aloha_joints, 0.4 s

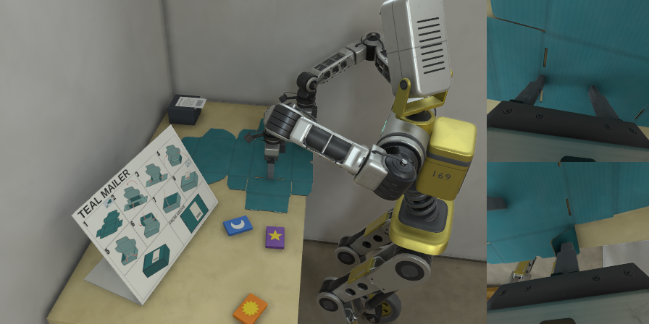R joints 107 48 -116 110 -79 70 -142, 408 -186 55, -3 10 -100, 32 -94 -10, 0. L joints 108 4 -127 83 -65 59 -95, 452 4 15, 0 0 -100, 32 -95 0, 84. Torso joints 381. Base. Camera 23 1106 960, 35 -71 -62, -90 -44 0
[1.882, 0.064, -2.218, 1.456, -1.127, 1.027, -1.654, 0.76, 1.872, 0.842, -2.027, 1.924, -1.376, 1.226, -2.470, 0.00, 0.381, 0.000, 0.000, 0.000]

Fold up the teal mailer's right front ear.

[1.852, 0.057, -2.233, 1.443, -1.139, 1.005, -1.656, 0.76, 1.780, 0.817, -2.043, 1.896, -1.351, 1.099, -2.500, 0.00, 0.378, 0.000, 0.000, 0.000]
